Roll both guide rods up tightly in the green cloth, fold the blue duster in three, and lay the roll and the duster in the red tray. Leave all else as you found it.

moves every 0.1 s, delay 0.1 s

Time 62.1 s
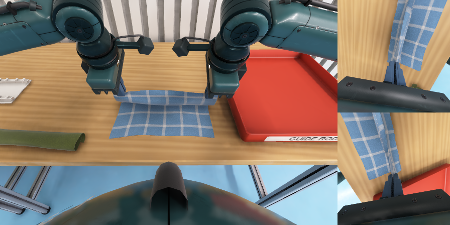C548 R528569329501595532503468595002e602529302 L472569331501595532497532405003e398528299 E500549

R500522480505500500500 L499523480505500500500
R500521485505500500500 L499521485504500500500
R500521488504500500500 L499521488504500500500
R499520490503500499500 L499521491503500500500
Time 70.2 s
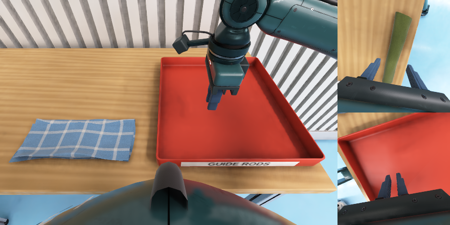C548 R528568321500600501503500600015e599530304 L359571292500600500493500400070e370530218 E500549

L494525502
L495529501
L498526500
L500522500
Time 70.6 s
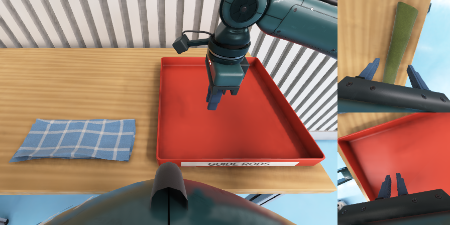C548 R528568321500600501503500600015e599530304 L358581292500600500493500400075e370529218 E500549

L500517500
L500509500
hold
hold
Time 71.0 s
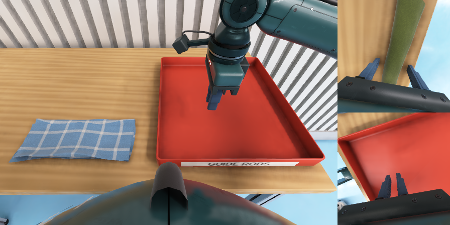C548 R528568321500600501503499600015e599530304 L358587292500600500493500400075e370529218 E500549

L500500500501500500493
hold
L500500500500500500493
L500500500499501500493
L500500500
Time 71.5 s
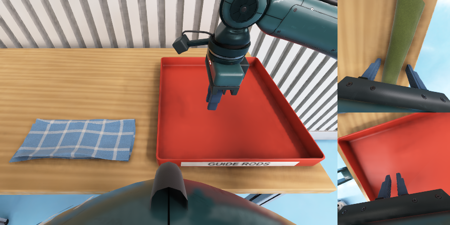C548 R528568321500600501503499600015e599530304 L358587292500600500493500400067e370529217 E500549

L500500500500500500493
hold
L500500500500500500493
hold
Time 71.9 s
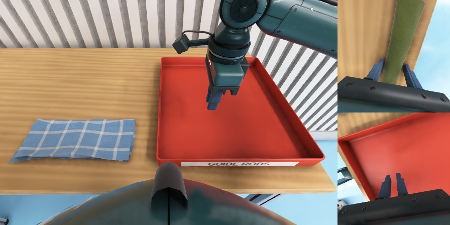C548 R528568321500600500503500600015e599530304 L358587292500600500493500400053e370529218 E500549

L500500500500500500493
hold
L500500500500500500493
hold
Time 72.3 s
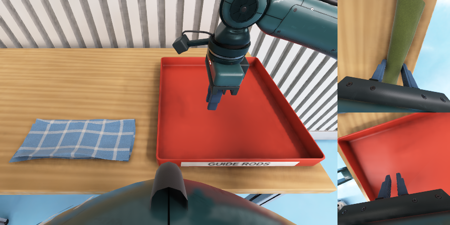C548 R528568321500600501503500600015e599530304 L358587292500600500492500400040e370529218 E500549

L500500500500500500493
hold
L500500500500500500493
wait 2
L500497500
L500494500
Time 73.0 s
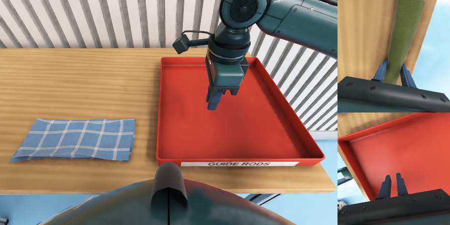C548 R528568321500600501503499600015e599530304 L358587292500600500492500400034e370529218 E500549

L501491501
L501489501
L501487500
L500482500
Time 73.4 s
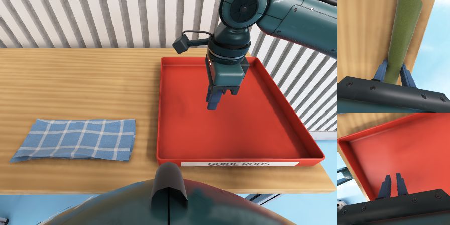C548 R528568321500600500503500600015e599530304 L358584292500600500492500400034e370529218 E500549

L501478500e499504501
R501500500e501495499 L503477501
R502500500e502491498 L507478502
R504500499e506491496 L513479503
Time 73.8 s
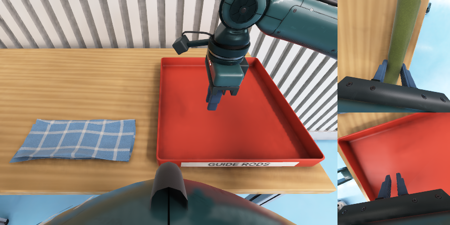C548 R528568321500600500503500600015e600529303 L358577292500600500493500400034e370530218 E500549

R507500499 L526482506500499500500
R509500499 L539486509
R511500499 L547490512500499500500
R512500499 L550494513
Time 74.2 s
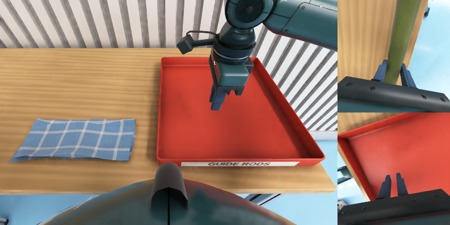C548 R530568321500600501503499600015e602527302 L369570295499600500494500400034e369530221 E500549

R512500499 L551496513500498499500
R512500499 L551495513
R512500498500499500500 L552495513500499499500
R513500499 L552495513500499499500
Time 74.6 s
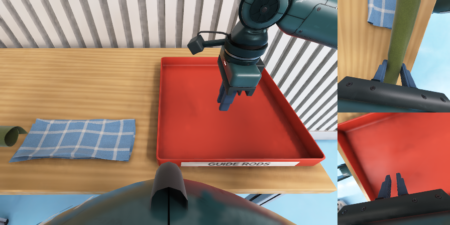C548 R535568321500600500503500600015e606528299 L390568300499600500496500400034e368530230 E500549

R513500499 L551495512500498500500
R513500499 L551495512
R513500498 L552496511500499500500
R514500499 L553496510500499499500e511497547
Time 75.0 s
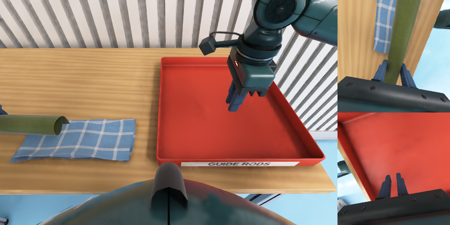C548 R541568320500600500502500600015e611528295 L412567305499600500498500400034e368531247 E500549

R516500499 L553496508500499499500e514495547
R517500498 L554496506e518496549
R518500498 L554497504500499500500e523497550
R519499498500499500500 L555497503e528496550
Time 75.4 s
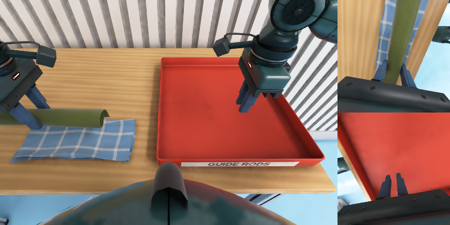C548 R547568320500600500502500600015e616529291 L435566309500600500499500400034e374530269 E500549

R521500498 L555497502e534495549
R522500498 L555497500e538494546
R522500498 L555498499e540494542
R522500497 L555498498500499499500e543493538
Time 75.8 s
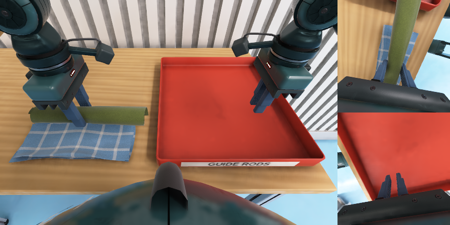C548 R556568319499600500501500600015e621529284 L458565309499600500500500400034e388528290 E500549

R523500497 L556498497e547493535
R523500498500499500500 L555498496e550494531
R523499498 L555499497e551493526
R523499498 L555499497e553492521
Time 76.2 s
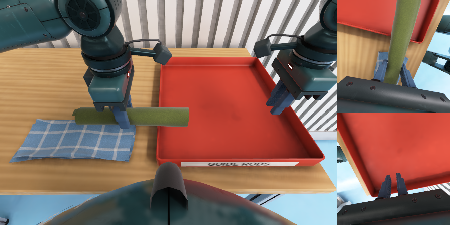C548 R566568318499600500501500600015e627530276 L482566308499600500501500400034e408525305 E500549

R523500498 L555498496e554494517
R523499498 L555497496e554496513
R523500498 L555498497e555494508
R523500498500499499500 L555499497e552495504
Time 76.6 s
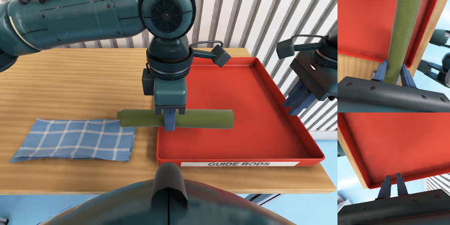C548 R575568317499600500500500600015e631530268 L506566306499600500501501400034e432523313 E500549

R522500498 L553498497e552497500
R520499498 L550498497e549495496
R516500498 L539498498e537496495
R511500499 L526498499e524499496
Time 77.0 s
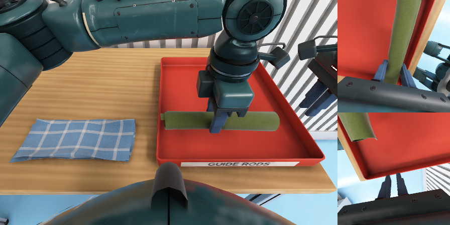C548 R585567317500600500500500600015e633530261 L528565305499600500501500400034e454520313 E500549

R505500499 L512498500e511499498
R502500499500500500500 Le503498499
L500498500499500500500
hold
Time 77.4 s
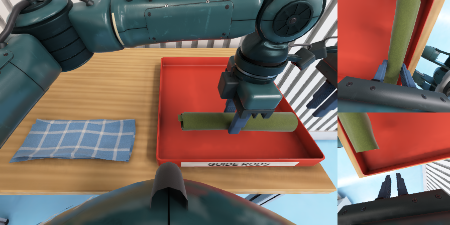C548 R588568316500600500500500600015e634530259 L536566305500600501501501400034e461520312 E500549

L500498500500500500500
R499500500
hold
hold
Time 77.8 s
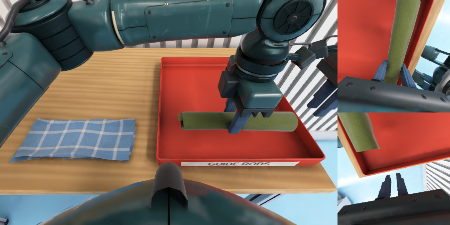C548 R588567316500600500500500600015e634530259 L536565305500600500501500400034e461520312 E500549

L500512499
L499527499
L499533501
L499530504
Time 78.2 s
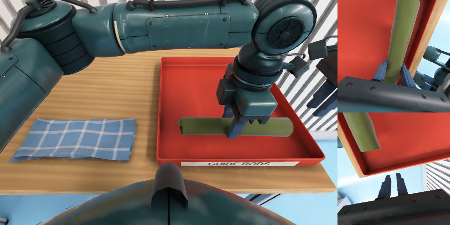C548 R588567316500600500500500600015e634530259 L535571304500600500501500400034e461523313 E500549

L499524508
L500517512
L500512513
L500509511
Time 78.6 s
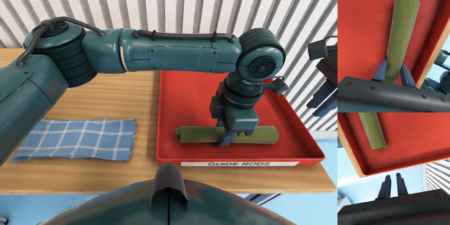C548 R588567316500600500500500600015e634530259 L535583308500600500500500400034e460530313 E500549

L499504506
hold
hold
hold
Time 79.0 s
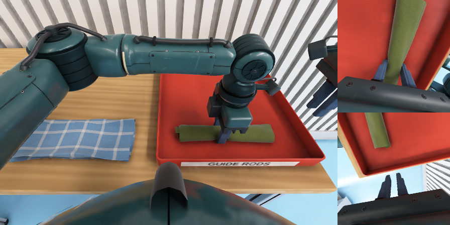C548 R588567316500600500500500600015e634530259 L535585311500600500500500400034e460531313 E500549

R500500500500500500538 L500499500500500500520
L501498500
L501497500
L500493500
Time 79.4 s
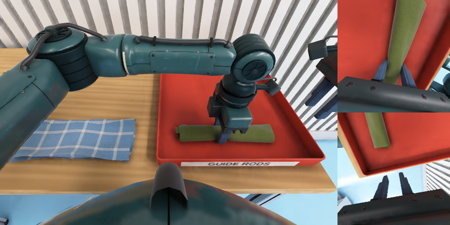C548 R588567316500600500500500600033e634530259 L535585311500600500500500400034e460531313 E500549

L499479499e499487500
R498500500 L497467499e498478499
R488501500 L489462501e491478500
R476500501 L477466502
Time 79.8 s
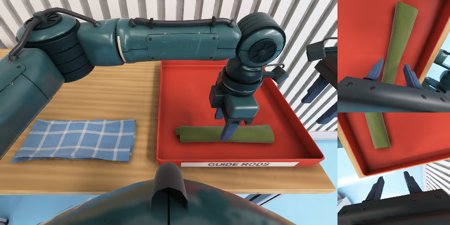C548 R587567316500600500500500600053e634530259 L534575311500600500501500400054e460525313 E500549

R461498503499500500500 L461477504499500500500
R450500503 L450492504
R445501503499500500500e479497543 L445499505499500500500
R444500502e473493544 L445500505499500500500
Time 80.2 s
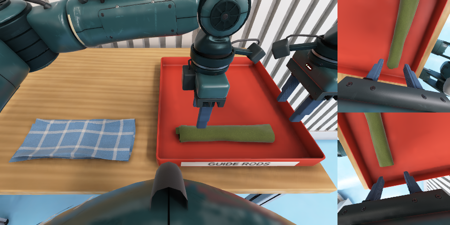C548 R569567317500600499500501600053e629530271 L517567312500600500501500400054e445522314 E500549

R444499503499500501500 L445500505
R445499503 L445501505498501501500e448505488
R445499503499500500500 L444500505e447501483
R444500503499500500500 L444501505499500500500
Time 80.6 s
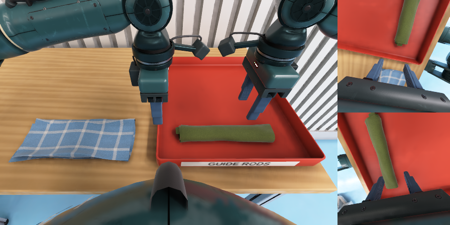C548 R545567318500600498500502600053e616528290 L493567314500600498500498400054e422525311 E500549

R444501503 L444501506499500500500
R444500503499500501500 L445500505
R445499503 L445500504499500501500
R445499503499500501500 L445500505
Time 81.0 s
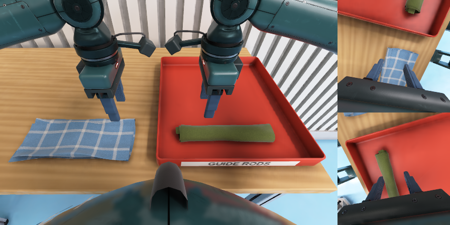C548 R521567319500600496500504600053e597526305 L469567317500600497500497400054e400526300 E500549

R445500503 L445500505498500500500
R445501503499500500500e448494514 L444500505e468501463
R445503503 L445502505
R446505503 L447505505
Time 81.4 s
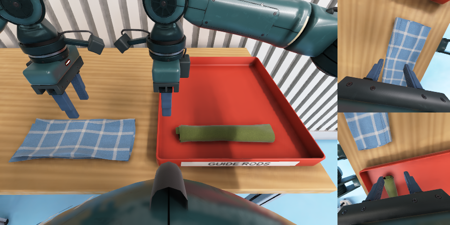C548 R497568320501600494500506600053e574525313 L446567319501600495500495400054e384529285 E500549

R449510503499501501500 L450510504499500501500
R453513503 L452512504
R459513503 L458512504
R466512502 L466510503
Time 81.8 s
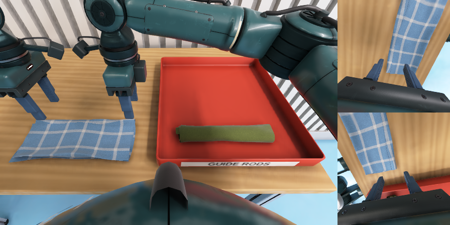C548 R476572321500600493501507600053e553526314 L425572321500600494500494400054e375531271 E500549

R481507502 L481506502
R494503501 L493502501500500500500
R501500501
L501500500
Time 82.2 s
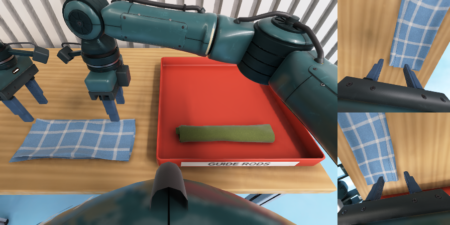C548 R469574321500600493501507600053e543527313 L417574322500600494500494400054e373532266 E500549

hold
hold
R500512499 L502512500
R499524498e500510501 L504523500
R499526498e500511501 L503526500
